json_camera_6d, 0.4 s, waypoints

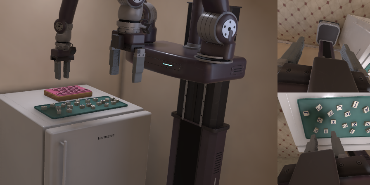R -345 -75 1696, -8 96 26, 64 -15 75, 36. L -40 -53 1095, -8 96 26, -65 -25 72, 94. Base. Camera 554, 8 -96 -26
{"right": {"position": [-0.345, -0.075, 1.696], "rotation": [-0.762, -0.225, 0.607, 0.643, -0.150, 0.752], "gripper": 0.036}, "left": {"position": [-0.040, -0.053, 1.095], "rotation": [-0.756, 0.109, -0.645, -0.649, -0.247, 0.719], "gripper": 0.094}, "base": [0.000, 0.000, 0.000]}

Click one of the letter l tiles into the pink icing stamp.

{"right": {"position": [-0.425, 0.032, 1.700], "rotation": [-0.750, -0.236, 0.618, 0.655, -0.142, 0.742], "gripper": 0.036}, "left": {"position": [-0.039, -0.053, 1.095], "rotation": [-0.756, 0.109, -0.646, -0.650, -0.247, 0.719], "gripper": 0.094}, "base": [0.000, 0.000, 0.000]}
